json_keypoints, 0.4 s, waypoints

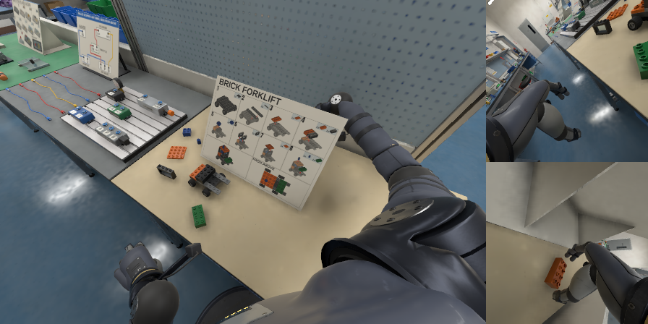R 544 -473 837, 49 -6 -87, 12 99 0, 76, tips 15 1 124, 24 93 125, 6 92 125, -10 40 66, -21 39 60. L 345 124 797, 19 8 -98, -90 -39 -21, 75, tips 15 -2 124, 24 -92 126, 7 -92 125, -10 -40 66, -21 -39 60. Base. Head -28 50. Camera 118 -36 1367, 57 -30 -77, -47 -88 0
{"right": {"points": [485.2, -465.1, 940.8, 538.2, -520.6, 836.7, 550.0, -424.9, 836.4], "thumb": [15.4, 1.3, 124.2], "index": [23.9, 93.0, 125.4], "middle": [6.0, 92.4, 125.3], "ring": [-9.7, 40.3, 65.8], "little": [-21.1, 39.4, 59.7]}, "left": {"points": [321.3, 114.2, 914.5, 301.8, 105.5, 787.1, 387.3, 142.6, 807.2], "thumb": [14.7, -1.6, 124.1], "index": [24.0, -92.2, 125.7], "middle": [6.6, -91.7, 125.2], "ring": [-9.7, -40.3, 65.7], "little": [-21.4, -39.1, 59.8]}, "base": [0.0, 0.0, 0.000], "head": [-0.490, 0.873]}

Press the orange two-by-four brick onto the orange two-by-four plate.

{"right": {"points": [484.4, -466.4, 920.9, 539.9, -506.8, 816.8, 547.8, -439.1, 817.0], "thumb": [15.5, 10.8, 124.2], "index": [23.9, 84.1, 125.4], "middle": [6.0, 83.6, 125.3], "ring": [-9.8, 40.4, 66.3], "little": [-20.8, 39.4, 59.7]}, "left": {"points": [321.3, 113.9, 914.4, 301.9, 105.4, 787.1, 387.2, 142.4, 807.1], "thumb": [14.7, -1.1, 124.2], "index": [23.9, -92.4, 125.6], "middle": [6.6, -92.3, 125.1], "ring": [-9.7, -40.4, 65.8], "little": [-21.1, -39.2, 59.2]}, "head": [-0.489, 0.873]}
